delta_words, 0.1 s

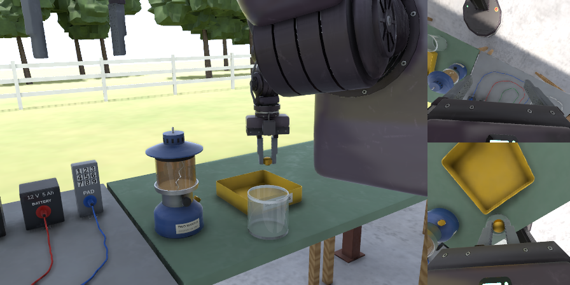R 137 285 908, 1 100 0, 100 -1 -2, 24. L -183 -15 502, 0 100 0, -63 0 -78, 110. Base. Camera 452, -1 25 97, 100 4 0

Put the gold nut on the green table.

R right 34 down 41 near 3 cw 8 close 12 L right 0 B500500500
